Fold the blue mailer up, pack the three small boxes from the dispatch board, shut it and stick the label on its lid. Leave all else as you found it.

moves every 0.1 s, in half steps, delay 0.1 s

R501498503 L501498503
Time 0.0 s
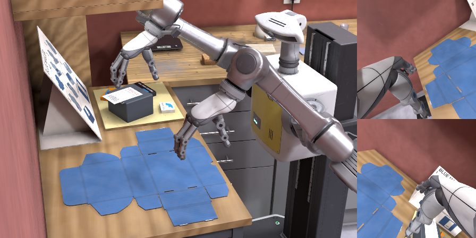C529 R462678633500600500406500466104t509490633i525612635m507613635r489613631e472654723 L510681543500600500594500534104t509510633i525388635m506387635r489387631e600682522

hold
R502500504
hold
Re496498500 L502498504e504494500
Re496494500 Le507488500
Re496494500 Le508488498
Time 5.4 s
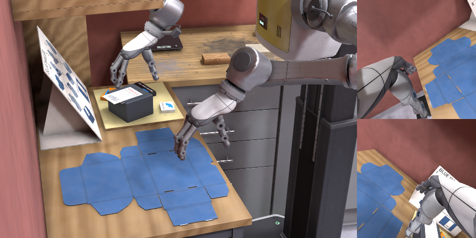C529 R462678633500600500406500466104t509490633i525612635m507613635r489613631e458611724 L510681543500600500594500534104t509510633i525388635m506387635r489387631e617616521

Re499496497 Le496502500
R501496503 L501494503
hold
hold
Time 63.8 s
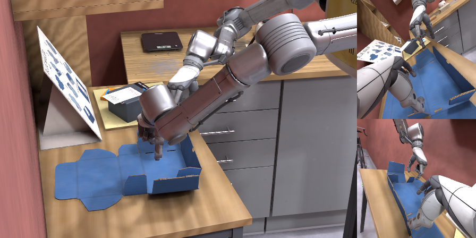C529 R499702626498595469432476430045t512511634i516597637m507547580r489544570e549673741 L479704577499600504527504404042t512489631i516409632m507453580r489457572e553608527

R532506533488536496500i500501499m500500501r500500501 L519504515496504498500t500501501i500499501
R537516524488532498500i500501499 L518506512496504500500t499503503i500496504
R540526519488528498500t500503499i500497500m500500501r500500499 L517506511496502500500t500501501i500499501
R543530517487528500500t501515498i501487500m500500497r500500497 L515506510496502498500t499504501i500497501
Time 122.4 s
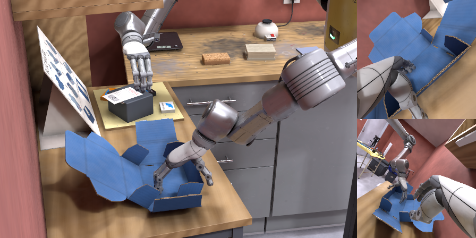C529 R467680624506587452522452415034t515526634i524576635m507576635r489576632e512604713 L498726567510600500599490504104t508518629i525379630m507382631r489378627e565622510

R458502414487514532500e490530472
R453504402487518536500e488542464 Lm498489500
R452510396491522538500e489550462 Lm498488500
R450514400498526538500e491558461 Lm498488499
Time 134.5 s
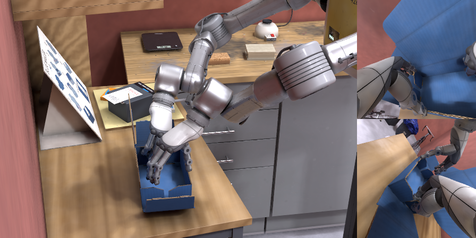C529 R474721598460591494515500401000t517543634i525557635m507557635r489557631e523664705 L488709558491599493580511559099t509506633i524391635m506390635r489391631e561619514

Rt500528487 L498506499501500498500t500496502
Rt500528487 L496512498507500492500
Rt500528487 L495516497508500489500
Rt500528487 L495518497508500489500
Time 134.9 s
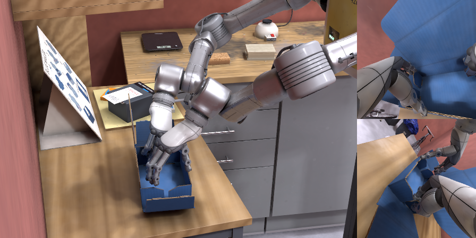C529 R474721598460591494515500401000t517543634i525557635m507557635r489557631e523664705 L488710557497600498580503559101t509508634i524391635m506390635r489391631e561618514

Rt500528487 L498514499506500494500
Rt500528487 Lt500497501i500502501m500501501
Rt500528487m498491496 L500512500t500492502i500505502m500502501
Rt500528487i497486494 Lt500486503i500508502m500504501
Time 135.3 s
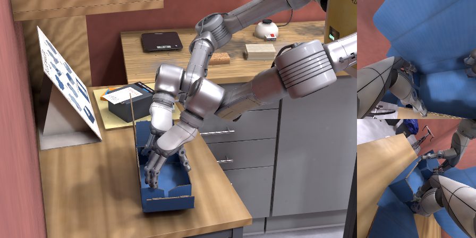C529 R474721598460591494515500401000t517543634i525557635m507557635r489557631e523665704 L487711557500600500580500559099t509508634i524393636m506392635r489391631e561618514

Rt500528487 Lt500485503i500507501
Rt500528487m500492496 Lt500487502
Rt500528487i497485493 Lt499489502
Rt500528487 Lt499492501i500502500m501503501r500507500
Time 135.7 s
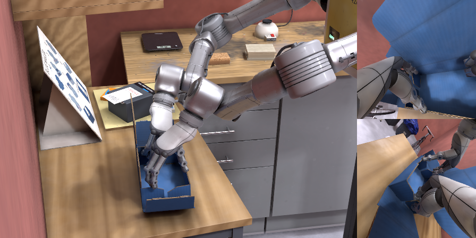C529 R474721598460591494515500401000t517543634i525557635m507557635r489557631e523665704 L487711557500600500580500559089t510502635i524400637m506393635r489391631e561618514

Rt500528487 L503514499500500500500t499498500i500499499m501502500
Rt500528487 L503516499501500498500t499500500i500497499m500501501
Rt499523490i497488495m499493497r500497499 L503516499502502496500t499501500i500495499
Rt500509497i499496498m500497499r500499500 L504516500t499501500m500499501
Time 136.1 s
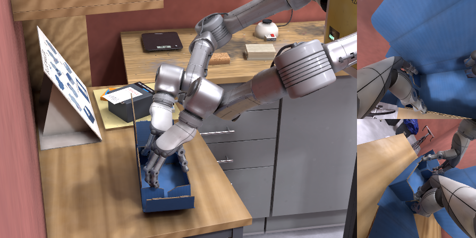C529 R474721598460591494515500401000t517543634i526557635m507557635r489557631e523665705 L487711557501600500581499559092t510504635i524397636m506395635r489398631e561618514

R500502500t500499500i500501500m501500500r500501500 Lt499501500i500497500
Rm500501500 Lt500503499i500495499m501495501r500493500
Ri500501500r500501500 L504512500504500497500m501493501
Rt500500499i500501500m500501500r500501500 L504512500m501491501
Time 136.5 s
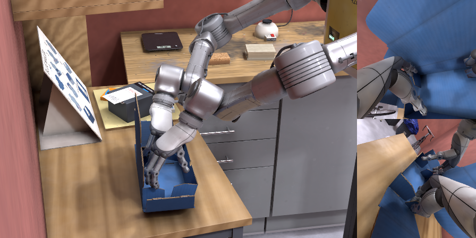C529 R474722598460592494515500401001t517541634i526558635m507558635r489558631e523665704 L487711557500600500581500559095t509506634i524392635m506397634r489392631e561618514

Rr500501500 Lm501490501
Lm501490502
L500500500500500500500m502489501
Lm502489501
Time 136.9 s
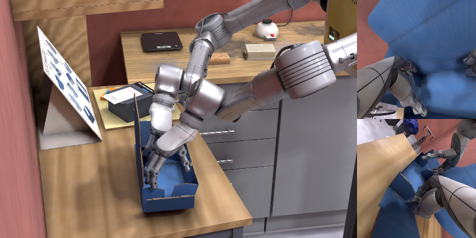C529 R474721598460592494515500401002t517541633i526559635m507559635r489559631e523665704 L487711557499600499581501559098t509507634i524391635m506394635r489391631e561618514

Lm501493500
Lm501499501
Rt500500501 Lm500504502
Lm500507502
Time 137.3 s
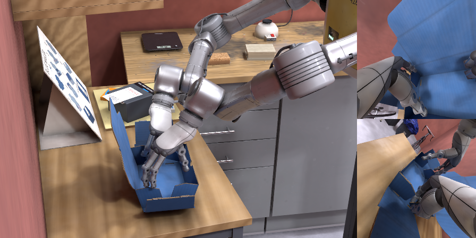C529 R474722598460592494515500401002t517540633i526559635m507559635r489559631e523665705 L486711557498600498581502559104t509507634i524391635m507380634r489391631e561618514

Rt500498501i499499500m499499500 Lm500510502
R500496500t500501500i499496500m499496500r500496500 Lm500512502
R497494501t501504500 Lm500513502
Lm499512502
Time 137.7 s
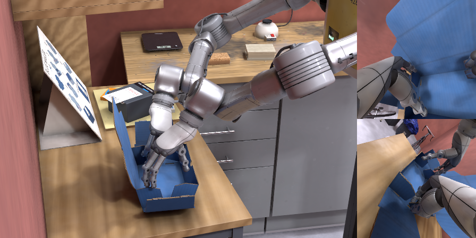C529 R474721598460592494515500401001t517540635i525557636m506557636r489557632e523664705 L486710557498600498581502559102t509507634i524391635m507387635r489391631e561618514

Rt501509497i499496498m500498498 Lm499510502
R506504501500500504500t502520492i498491496m500495497r500497499 L506498501501500498500m499509501
R512510502498500512500t503530486i497485493m499492495r500495498 L508486502498500504500m500507501
R516516504498500517500t503529486r500495498 L516480504497498505500
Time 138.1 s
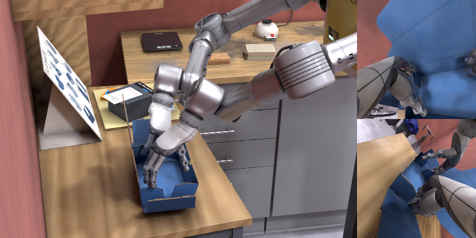C529 R474722598457590494515500401000t517542634i525556635m506556635r489556632e525667706 L487710557497600497581504559097t509507634i524391635m506397636r489391631e561618514

R516518504498500517500t503529486i496484492m499491495r500495498 L527480508497496505500m500497500
R512514502t503529487m500491496 L535488510497496505500m500494499
Rt503529487i494485493 L535496510498496504500e500500500
Rt503530486m500493497 L526500507m500497499
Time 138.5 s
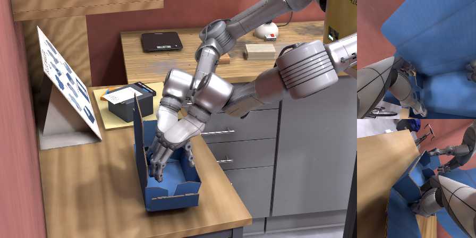C529 R476724598450586493515500401000t517542634i528554635m506555634r489555631e528671707 L492707559493600495579508561099t509507634i524391635m506393636r489391631e563617512

R504504502500500500500t503530486
Rt503529486i499483492m500492496
Rt503528487i500482492
R501502503t502528487
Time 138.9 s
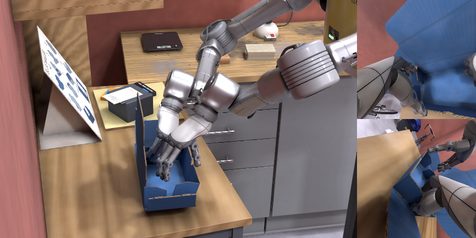C529 R476724598449586492516501401000t517543634i518556635m506555635r489554631e529671707 L494707559493600495578508562100t509507634i524391635m506391635r489391631e563617512

Rt502528487i503481491
Rt502528487
Rt501528487 L497504505496502503500
Rt501528487i499482492 L491508509494504506500
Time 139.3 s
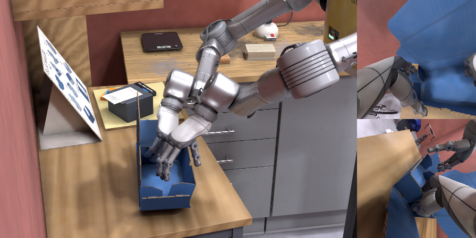C529 R476724598449586493515500401000t517543634i523556635m506555634r489553630e529671707 L494707559493600495579508561100t509507634i524391635m506391635r489391631e562617513

Rt501528487 L492510507495504504500
Rt501528487 L497512501
Rt501528487 L500512500
Rt501528487 L498508499
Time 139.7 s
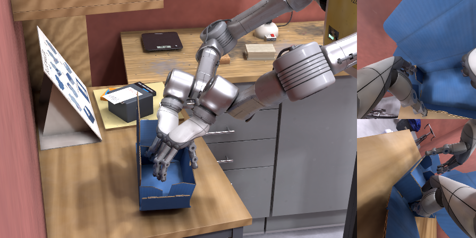C529 R476724598449586492515500401000t517543634i522557635m506555635r489553631e529671707 L492710560491599493580512559100t509507634i524391635m506391635r489391631e561620514

Rt500528487 L494504499
Rt500528487 L489502499
Rt500528487 L487502500t500497501
Rt500528487 L485502499t501495501
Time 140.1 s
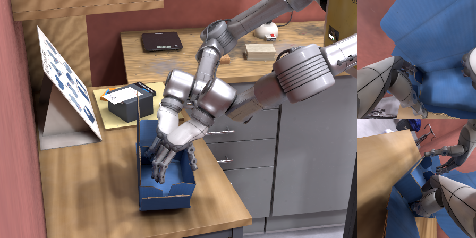C529 R476724598449586493515500401000t517543634i522557635m506555635r489553631e529671707 L490710560491599493580511559104t509511633i524391635m506391635r489391631e561620515

Rt500528487 L483502498
Rt500528487 L483504498t501492502
Rt499528487i499481491 L489504499t501492502
Rt499528487 Lt501492502
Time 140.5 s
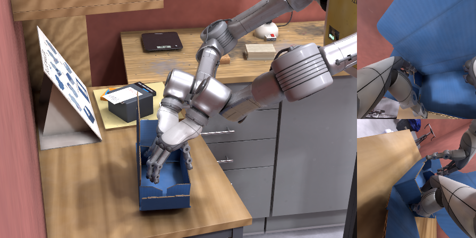C529 R476724598449586492515500401000t517543634i522557635m506555635r489553631e529671707 L487710560492599493580511559102t509509633i524391635m506391635r489391631e560620516

Rt499528487 L500502500
Rt499528487i499482491 Lt501494501
Rt499528487
Rt499528487 L504504497499508502500t501495501
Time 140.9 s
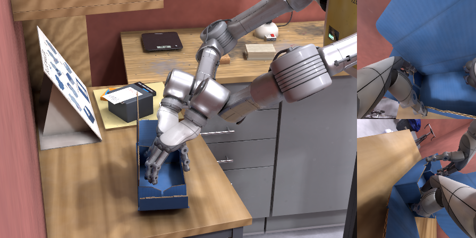C529 R476724598449586493515500401000t517543634i522557635m506555635r489553630e529671707 L487711560491599493580511559098t509505634i524391635m506391635r489391631e560621516

Rt498528487i499481491 L508508493498516504500e508500489
Rt498527487 L507508490499514502500t500498501
Rt498528487i498482492m499493497 L505508496503506499500t500500501
Rt498529487i496486494 L503510499t500501500
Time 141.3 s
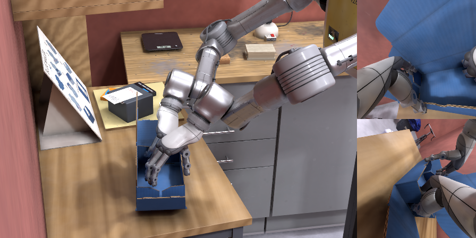C529 R476724598449586493515500401000t517542634i527556635m506554634r489553630e529671707 L488712558490599493585512552095t510503635i524391635m506391635r489391631e562621514

Rt498529486i495487494m500494497 L502508501501500498500t500501500
Rt498529487i496486494 L503506504501500498500
Rt498529487i496485493 L504508505502500496500t500501499
Rt498528487i497484493 L503508504t500501500
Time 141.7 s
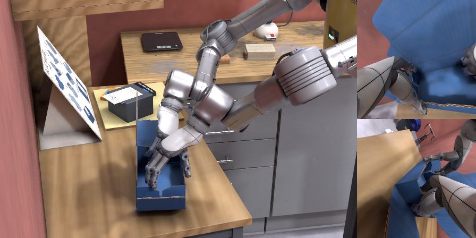C529 R476724598449586493515500401000t517542634i525557636m507555635r489553631e529671707 L488714559491599494585511552097t509505634i524391635m506391634r489391631e562621514

R502500501t498528487 Lm501500501
R501498503t498528487 Lt500501500
R502496501t498529487i495486494
Rt498529487i494487494
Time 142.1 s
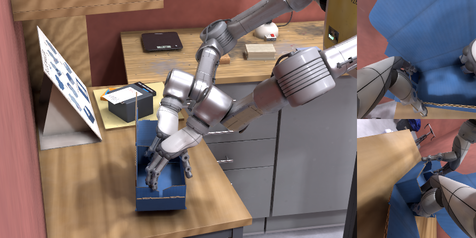C529 R476724599449586493515500401000t517542634i528556635m507555635r489554631e529671707 L488715559492600495585509552100t509507634i524391635m507391635r489391631e562622514

R503498499500500500500t498529487 Lt500499500
Rt498528487i495485493
Rt498528487i496483492 Lt500499499
Rt498528487 Lt500500499
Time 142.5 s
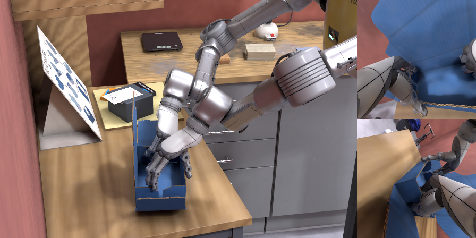C529 R476724598450586493515500401000t517543634i524557636m507555635r489554631e528671707 L488715559492600495585509552099t509507634i524391635m507391635r489391631e562622514

Rt498528487i498482491
Rt498528487i499481491
Rt497528487 Lt500500501
Rt497528487i496485493
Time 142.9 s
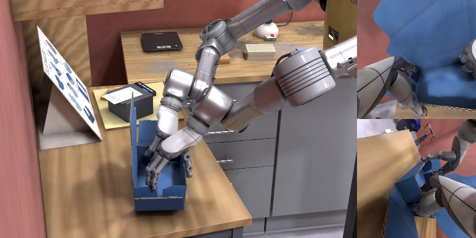C529 R476724599449586493515500401000t517542634i527555635m507555635r489554631e528671707 L488715559492600495585509552100t509508633i524391635m507391635r489391631e562622514

Rt498529487i495488495
Rt498529487i496486494
Rt497528487i497483492
R502500501t497528487i496484492 L502498501499498502500t500498500
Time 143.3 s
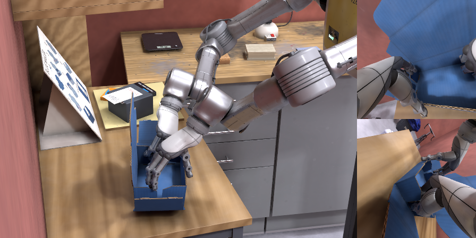C529 R476724599450586493515500401000t517543634i526557636m507555635r489554631e528671707 L488715559492600495585509552101t509508634i524391635m507391635r489391631e562622514

Rt497528487i495484493 L504494502494500511500
Rt497528487 L506488501489502517500t500501500i500498500m500498500r500498500
Rt497528487 L504490497491506516500i500497500r500497500
Rt497528487i496483492 L499494493495510509500t500501500i500499500m500499500r500499500
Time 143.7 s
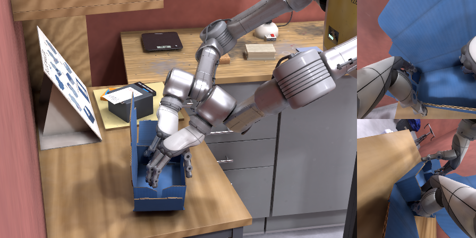C529 R476724599450586493515500401000t517543634i524557636m507555635r489554631e528671707 L488713559483598490584520550104t509509633i525389635m507389635r489389631e562624514

Rt497527487 L497498489498514504500t500503499i500497499m499497499r500497499
Rt497527487i499480490 L494498490500516500500t500504499m499496499r500496499e509488487
Rt497527488i502478489 L498498492m500497499
Rt496527488
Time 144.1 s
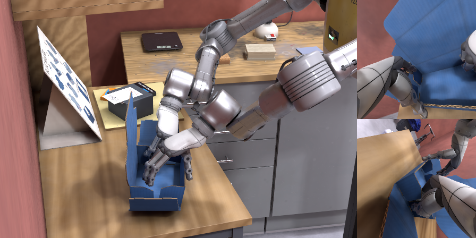C529 R476724599449586493515501401000t517543633i522557635m507555635r489553630e528671707 L487713557481598490588521541104t508513632i525386634m506386634r489385630e564622511

Rt496527487i498482491
Rt496528487i497484493 Lt500499500
Rt496529487i496488495
Rt497530486i495490496m499494497
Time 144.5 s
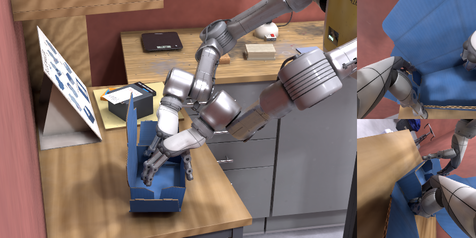C529 R476723599449586493515500401000t517542634i526555635m507555635r489554631e528671707 L487713557481598490588521542104t508512632i525386634m507385634r489385630e564622511

Rt496528487i497485493
Rt496528487i496485493
Rt496528487i495486494 L501498498500506500500
R502502501t496529487i494489495 L501498489500518500500
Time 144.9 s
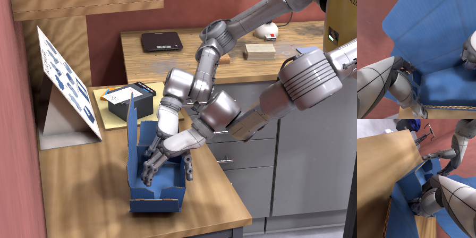C529 R476724599450586493515500401000t517542634i528555635m506555635r489554631e528671707 L487713557481598491589521540104t509512632i525386634m507385634r489385630e564622511

R503504499t497529487i495488494 L502498480501528503500
Rt496528487i496485493 L502498476501534503500
Rt496528487i496484493 L502500479500534500500e526490473
Rt496528487i495486494 L502500483501526498500
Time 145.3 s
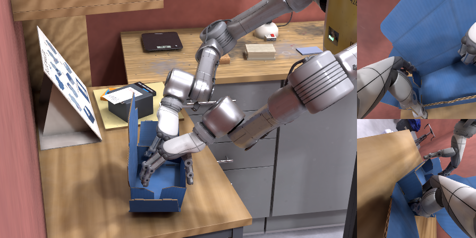C529 R476724598449586493515500401000t517542634i528556635m506555635r489554631e528672707 L487713553479598495595522522104t509512632i525386634m507385634r489385630e571620504

Rt496528487i494487494 L501502489502516496500
Rt496528487i494486494 L500506496501504494500
Rt496528487i495484493 L501508503501496494500
R501502503t496528487 L501506507500494496500
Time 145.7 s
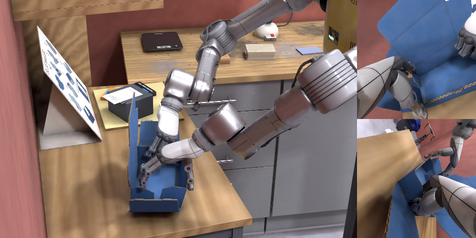C529 R476724598449586493515500401000t517543634i525557636m506555635r489554631e528672707 L487714551482598497597518514104t508512632i525386634m507385634r489385630e571619503

Rt496528487i496483492 L502508505500494496500
Rt496528487 L502510505501494494500
Rt496528487 L503512504
Rt496528487 L503512504501498494500
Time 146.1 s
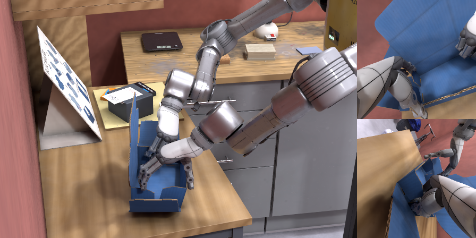C529 R476724598449586493515500401000t517542634i525556635m506555635r489554631e528671707 L487715552483599496597517518104t508512632i525386634m506384633r489385630e570619505

Rt496528487
Rt496528487 L502512501m500502502
Rt496528487
Rt496528487 L502512501503496495500
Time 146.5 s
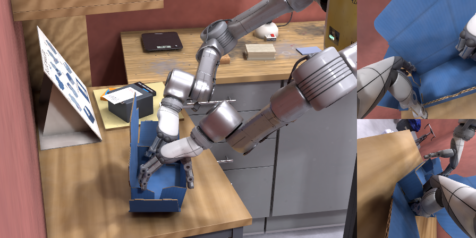C529 R476724598449586493515500401000t517542634i525556635m506555635r489554631e528671707 L487715552483599496597517518104t508512632i525386634m506384633r489385630e569619505

Rt496527487 L500512509503488495500m500502503
Rt496527487 L499512515501480494500e473502529
Rt495528487 L497512519501476494500m501503502e468504535
Rt495527487 L497514519501474494500e470510534
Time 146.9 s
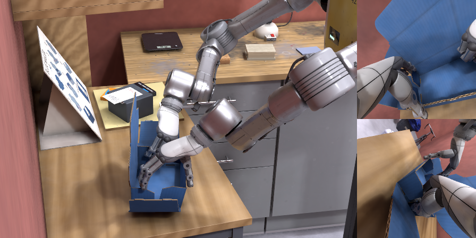C529 R476724598449586493515501401000t517542633i524556635m506555635r489554631e529671707 L486714554483598495594518528104t508512632i525386634m505383634r489385630e566620509

Rt495527487 L497514519504474493500m502504502e469510536
Rt495527488 L495512518504474493500
Rt495527488 L493512517502476492500m501506502
Rt495527488 L495512513502480492500m501507502
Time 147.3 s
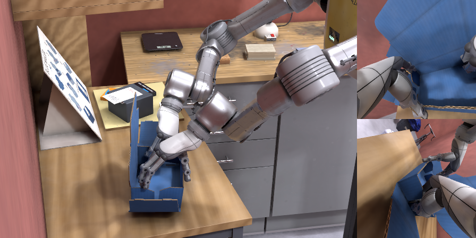C529 R476724598449586493515500401000t517542633i524556635m506555635r489554631e528672707 L484715558484598491586518548104t508513632i525386634m507382634r489385630e560621515

Rt495527488 L500512509503488495500m500508502
Rt495527488 L503512504
Rt495527488 Lm500510502
Rt495527487m500494497 Lt500498501
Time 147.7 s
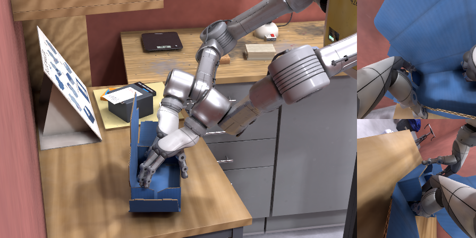C529 R476724598449586493515500401000t517542634i524556635m506555635r489554631e528672707 L484715559485598490583518552104t508513632i525386634m507382634r489385630e559622517

Rt497523490i497485493m500495497 Lm500511502
Rt497510497i499494498m500498499r500499500
Rt500499500i500501500m499500500r500501500 Lm499512502
R500498500 Lt501496501
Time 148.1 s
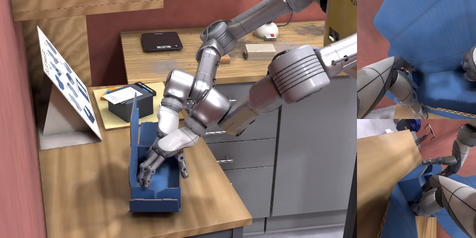C529 R476724598449586493515500401000t517542634i525557636m507556635r489555631e528672707 L484715559485598491583518552104t508514632i525386634m507382634r489385630e559622517

Rt500499500m500501500r500501500 Lm499513502
Ri500500499r500501500 Lm499514502
Rt500499500i500501500m500501500
R502498501t500497500i500503500m500503500r500503500 Lm499514502
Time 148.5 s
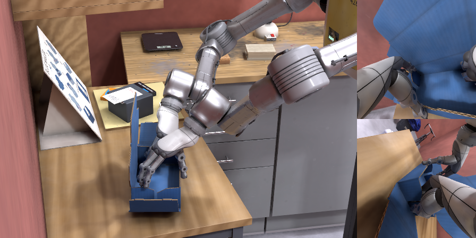C529 R476724599450586493515500401002t517540634i525559636m506558635r489556631e528672707 L484715559485598490584518552104t509512632i525386634m507383634r489385630e559622517

Ri500503500
Rt500499500 Lm499514502
Ri500502500m500503500r500504500
R501496498t500498500i500504500m500505500r500507500 Lm500515503
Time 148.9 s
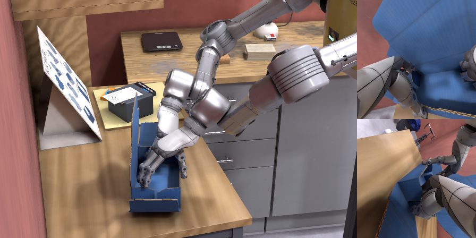C529 R476724599450586493515500401007t516538634i525562636m506561635r489560631e528672707 L484715559485598490584518552104t509512632i525386634m506384634r489385630e559622517

hold
Ri500502500
Ri500501500m500502500r500502500 Lt500499500m499516503
Rt500497500i500502500m500503500r500503500
L504512500504498493500
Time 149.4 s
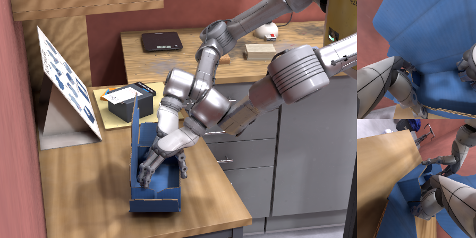C529 R476724598450586493515500401013t516536634i525566635m506566635r489566631e528672707 L484715559485598490583518552104t509512632i525386634m507384634r489385630e559622517

R503498499 Lm499516502
Ri500501500
R500498500
hold
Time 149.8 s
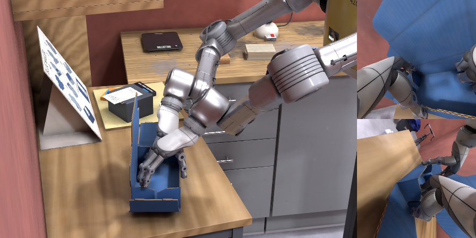C529 R476723598450586493515500401018t516533634i525568635m506568635r489569631e528672707 L483715559485598490583518552104t509512632i525386634m506385634r489385630e559622518

hold
Lt500498501m500516502
hold
R502498501
hold
Lm499516502
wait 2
R507480499t500498500i500502500m500502500r500502500 L505512498505502496500
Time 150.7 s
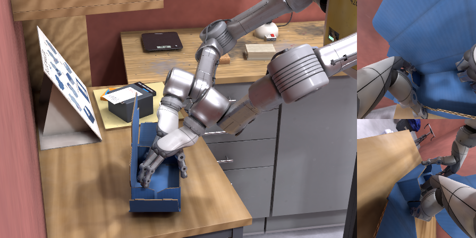C529 R476723599450586493515500401018t516533634i525568635m506568635r489569631e528671707 L484715559485598490583518552104t508513632i525386634m506386634r489385630e559622518

R512460499m500503500 L505512498504506497500m500514502
R512450502t499496500i500504500m500504500r500504500 L505510498502508496500t500497501
R514450503t500498500i500502500m500502500r500502500 L504508497502506496500m500512502
R510450507497502494500t499496500i500504500m500504500r500504500 L504508497504506497500
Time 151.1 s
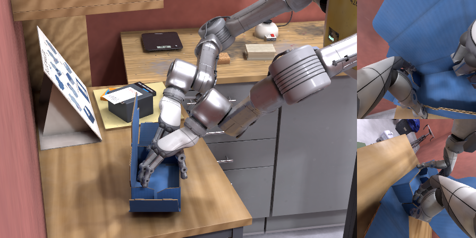C529 R478714599449586493515500401025t515530634i525571635m506572635r489572631e526668710 L483714559484598490586519548104t508512632i525386634m506390635r489385630e560622516

R507454513492502485500t500498500i500502500m500502500r500502500 L504508497504506497500m500509502
R503460515488502475500t499495500i500505500m500504500r500504500 L503508499502504496500m501506502
R501468519487502470500t500498500i500502500m500501500r500502500 Lm501505502
R498468524486504467500t499496500i500504500m500504500r500504500 Lm501503501
